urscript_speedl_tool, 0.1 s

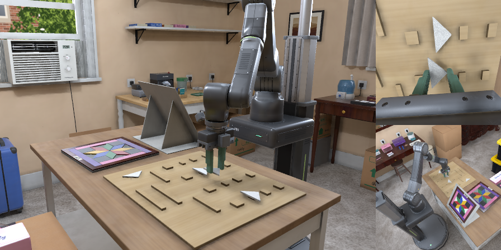R 87 370 920, 0 100 0, 79 0 61, 36. Base. Camera 428, 0 25 97, 100 0 0

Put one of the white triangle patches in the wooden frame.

speedl(in_tool([0.225, -0.101, -0.037, 0.00, 0.00, 0.00]), a=5)
rq_move(180)
set_base([0.000, 0.000, 0.00])
